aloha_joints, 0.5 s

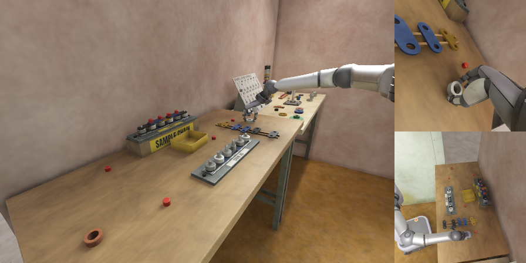R joints 85 80 83 69 -77 -43 -16, 520 -499 14, 0 0 -100, 100 0 0, 19, tips 12 16 105, 13 60 106, 6 37 62, -8 34 55. Torso joints 701. Base. Camera 376 466 340, 41 -83 -38, -91 -42 -6
[1.488, 1.393, 1.446, 1.208, -1.339, -0.744, -0.282, 0.24, 0.012, 0.016, 0.105, 0.013, 0.060, 0.106, 0.006, 0.037, 0.062, -0.008, 0.034, 0.055, 0.701, 0.000, 0.000, 0.000]

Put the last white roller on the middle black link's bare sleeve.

[1.488, 1.394, 1.447, 1.209, -1.339, -0.744, -0.282, 0.03, 0.014, 0.032, 0.101, 0.015, 0.046, 0.102, 0.006, 0.037, 0.059, -0.008, 0.034, 0.052, 0.701, 0.000, 0.000, 0.000]
